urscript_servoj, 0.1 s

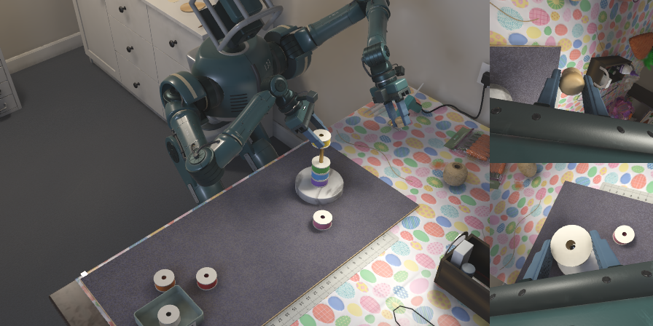R joints 91 26 -66 125 -114 90 61, 415 13 223, 56 39 -73, 56 -83 0, 54. L joints 140 47 -125 109 -89 62 148, 534 220 241, 61 -2 -79, 79 -2 61, 32. Torso joints 244. Base. Camera 1290 -956 1306, -58 45 -67, 64 77 -3
servoj([1.5821, 0.4459, -1.1519, 2.1795, -1.9930, 1.5669, 1.0653]) # right
rq_move(129) # right
servoj([2.4406, 0.8212, -2.1839, 1.9029, -1.5599, 1.0749, 2.5767]) # left
rq_move(180) # left
set_torso([0.244])
set_base([0.000, 0.000, 0.0000])

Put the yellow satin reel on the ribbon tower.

servoj([1.5788, 0.4424, -1.1553, 2.1754, -1.9973, 1.5638, 1.0629]) # right
rq_move(144) # right
rq_move(206) # left
